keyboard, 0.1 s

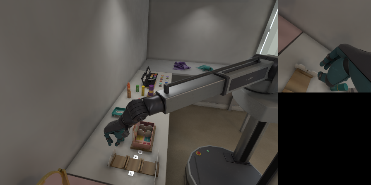R -108 520 493, 0 100 0, -94 0 33, 14, tips 15 33 122, 24 62 123, 6 62 123, -9 31 78, -18 33 70. Base. Camera 1391, 1 46 89, 100 -2 0

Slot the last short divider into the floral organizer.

> f6 s1 q2 x1
